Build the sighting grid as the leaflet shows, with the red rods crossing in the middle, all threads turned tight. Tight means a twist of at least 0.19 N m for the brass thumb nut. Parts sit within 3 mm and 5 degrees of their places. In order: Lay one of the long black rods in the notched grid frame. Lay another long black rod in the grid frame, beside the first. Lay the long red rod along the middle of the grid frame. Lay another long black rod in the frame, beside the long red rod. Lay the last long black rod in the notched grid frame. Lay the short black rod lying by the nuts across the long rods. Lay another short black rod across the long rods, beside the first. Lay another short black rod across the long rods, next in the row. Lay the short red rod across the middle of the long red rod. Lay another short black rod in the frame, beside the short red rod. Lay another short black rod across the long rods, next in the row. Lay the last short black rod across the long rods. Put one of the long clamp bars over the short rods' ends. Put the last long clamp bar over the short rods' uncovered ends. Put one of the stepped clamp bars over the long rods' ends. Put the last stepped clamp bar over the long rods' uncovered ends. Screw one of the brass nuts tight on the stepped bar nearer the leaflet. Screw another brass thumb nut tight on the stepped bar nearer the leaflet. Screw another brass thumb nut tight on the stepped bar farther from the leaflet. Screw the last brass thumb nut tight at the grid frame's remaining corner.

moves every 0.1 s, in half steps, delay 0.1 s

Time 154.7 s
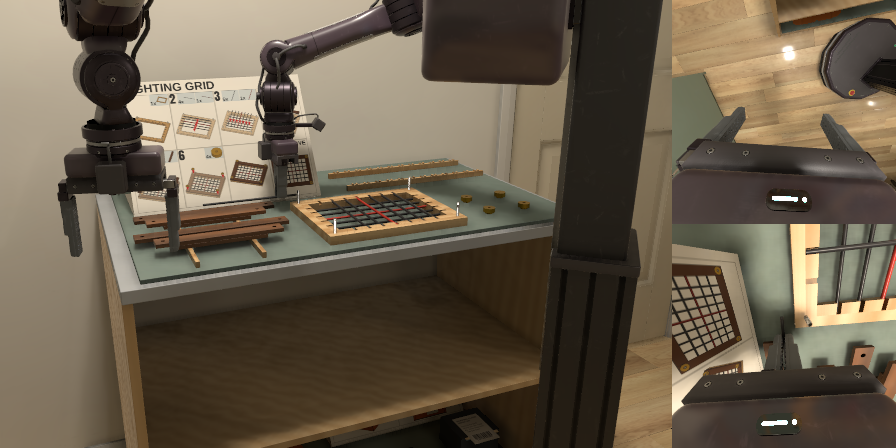C519 R469607610499600500537501407004e538511612 L432581453500600500599500512110e470476400

R514444496499478498500
R522460494500462500500
R528474494500446500500
R533488491500434500500
R538494491500428500500e517482512
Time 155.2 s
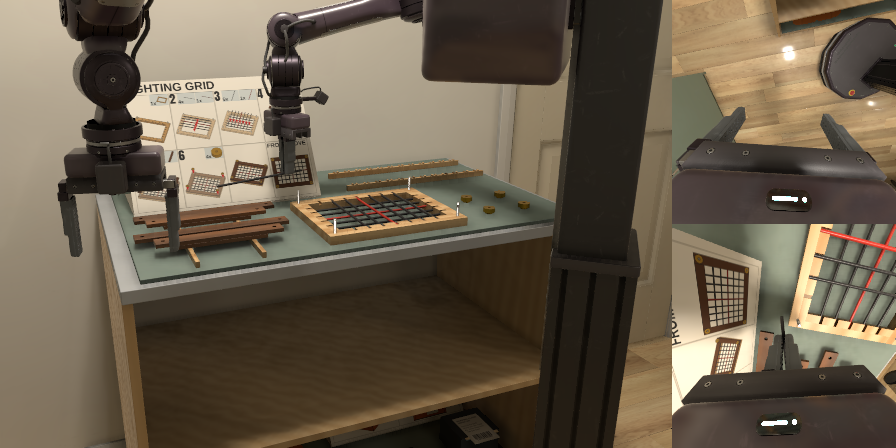C519 R474595608500600500566500425004e543505617 L432581453500600500599500512110e470476400

R540496490500426500500
R538498491500426500500
R540500490500424500500
R538500491500426500500
R535504490500430500500
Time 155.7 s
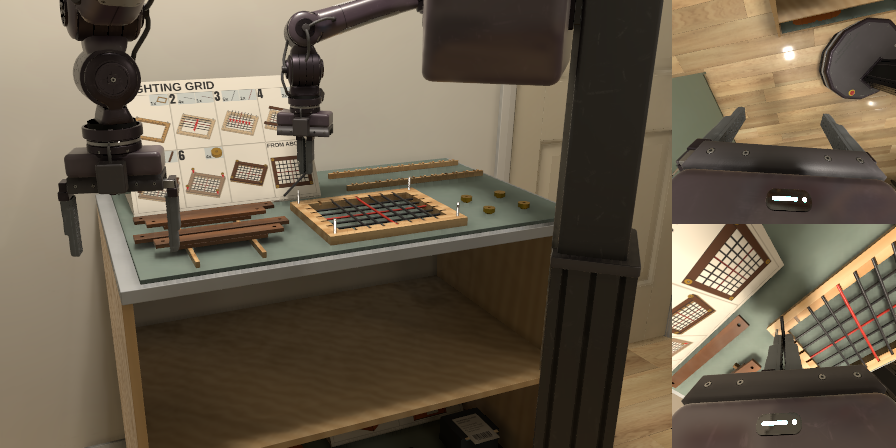C519 R484595606500600500599500487004e551501620 L432581453500600500599500512110e470477400

R533510491499436498500
R528516494500450500500
R520522495500462500500
R514524498500476500500
R506520499500490500500
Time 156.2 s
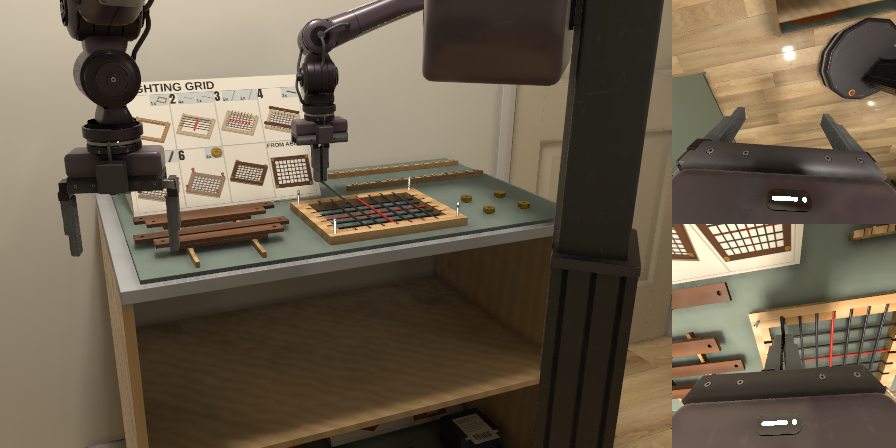C519 R491599604500600500594500535004e556500622 L432580453500600500599500512110e470477400

R502512499
R502506499500498500500
hold
hold
hold
hold
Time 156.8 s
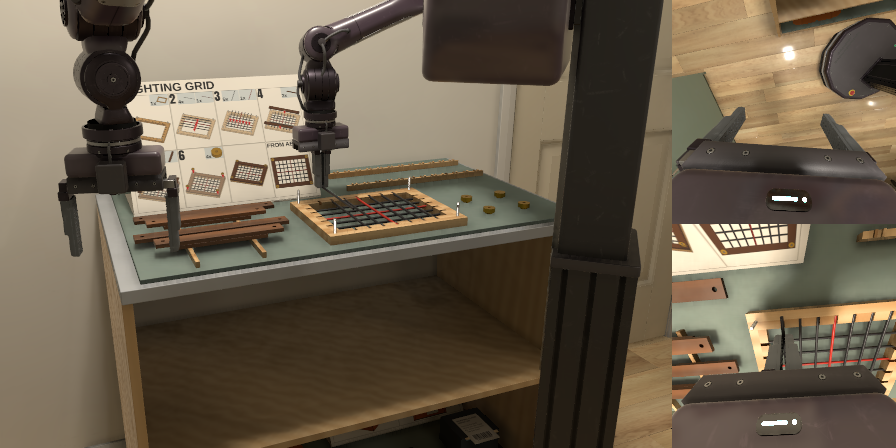C519 R491602604500600500593500538004e556501621 L432581454500600500599500512110e470477400

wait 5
R505510491
R508522483498500501500
R509530478496500500500
R509532478495500498500
R507528486
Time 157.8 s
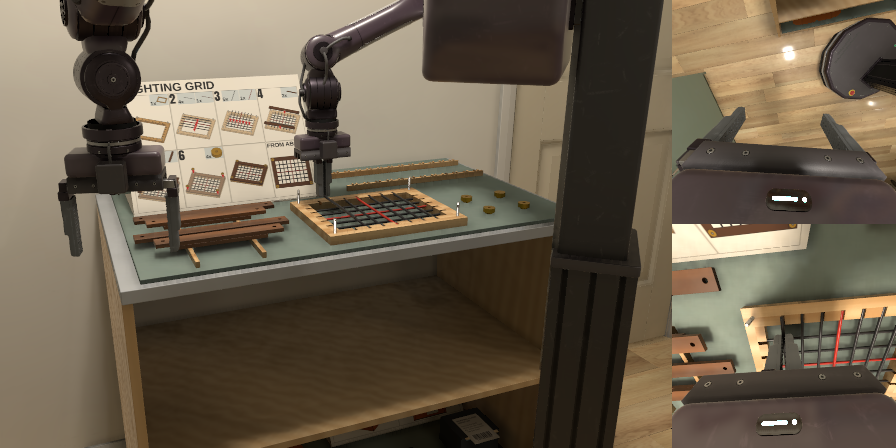C519 R493607601501600498593500538004e556503621 L432580453500600500599500512110e470477400

R503520496
R503514501
R501508502
R501504502504500503500
R500502500506500504515
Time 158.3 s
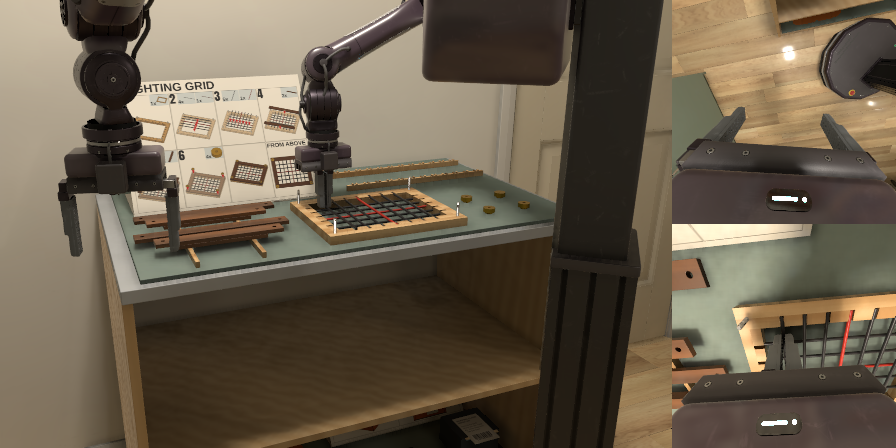C519 R493612600501600498593500538004e554506620 L432581454500600500599500512110e470477400

hold
R502500499
hold
hold
hold
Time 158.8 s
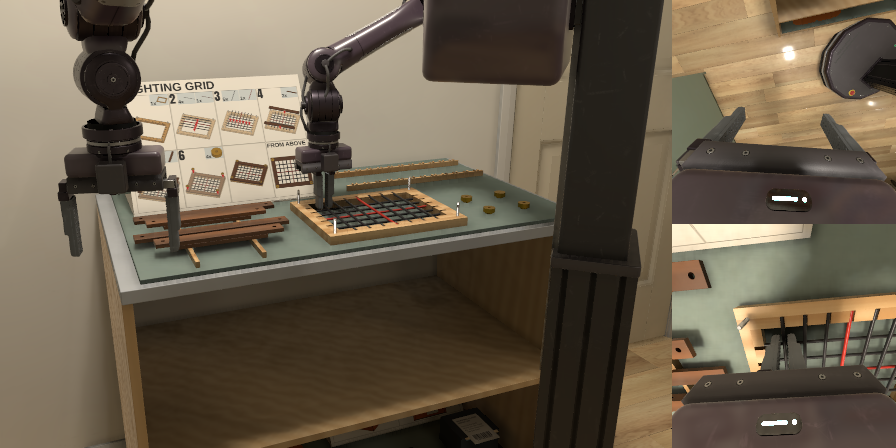C519 R493612600500600500593500538017e554506620 L432581453500600500599500512110e470477400

hold
hold
R502488499
R502476499e497486504
R502456499
R502438499
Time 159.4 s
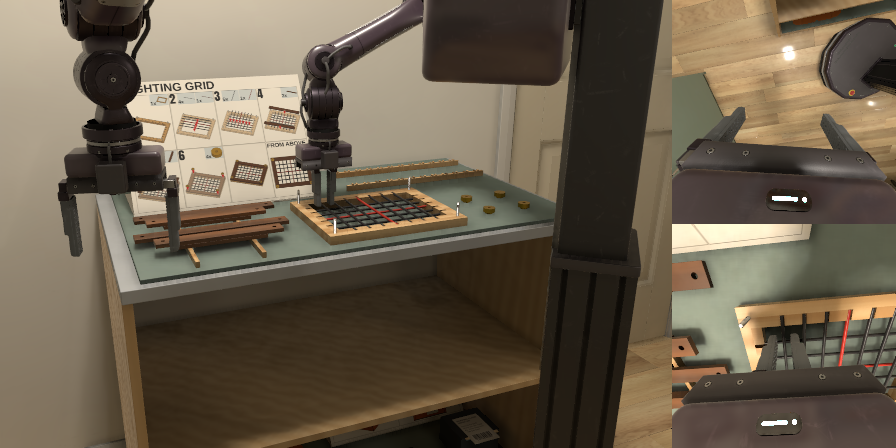C519 R493610600500600500593500538019e555504620 L432581454500600500599500512110e470477400

R503430501
R503434501
R502450499
R502468499
hold
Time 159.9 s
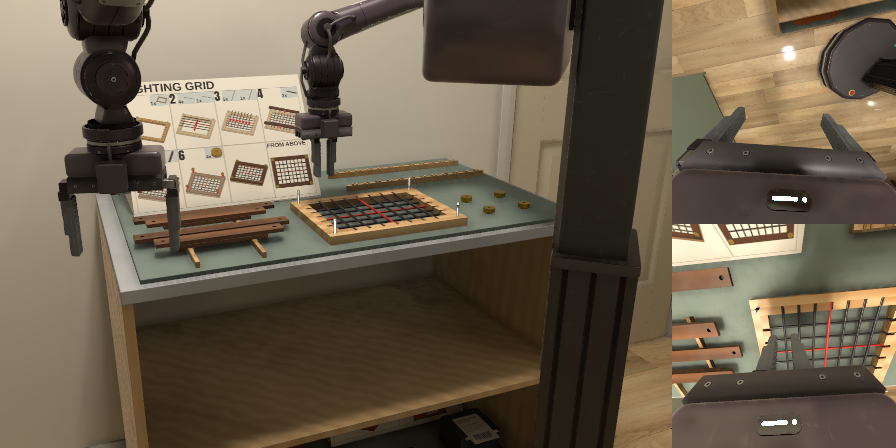C519 R493594600500600500593500538019e558498622 L432580453500600500599500512110e470477400

R502496499
hold
hold
B500501501
B502509508
B505522520
